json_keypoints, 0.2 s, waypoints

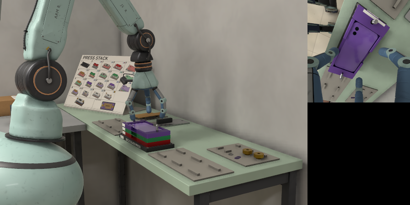R 317 -99 103, 7 -3 -100, 92 -39 8, 96, tips 0 -56 147, 48 29 146, -48 29 147. Base. Camera -693 -953 374, 76 62 -17, 63 -78 -2
{"arm": {"points": [308.5, -95.1, 222.2, 264.3, -76.2, 97.9, 370.4, -121.9, 107.3], "thumb": [0.0, -56.1, 147.1], "index": [48.2, 28.6, 146.5], "middle": [-47.7, 28.6, 146.7]}, "base": [0.0, 0.0, 0.000]}

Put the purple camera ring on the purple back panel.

{"arm": {"points": [308.2, -96.6, 222.7, 265.4, -77.5, 98.5, 369.1, -122.7, 107.7], "thumb": [0.0, -53.3, 146.5], "index": [46.0, 26.6, 146.3], "middle": [-45.4, 26.7, 146.5]}, "base": [-0.1, 0.0, 0.000]}
